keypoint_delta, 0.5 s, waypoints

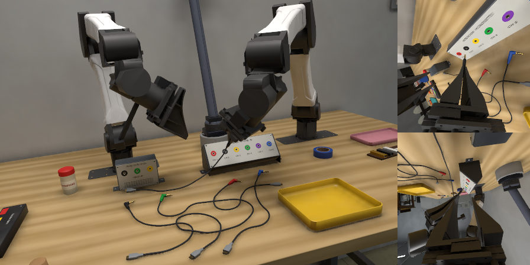R -61 201 690, 74 59 32, -39 0 92, 35. L 64 230 703, -55 75 36, 61 66 -44, 3. Camera 329, -2 28 96, 100 9 0

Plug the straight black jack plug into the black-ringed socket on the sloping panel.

R502500500500500502498500501 L500500500497497502503503498
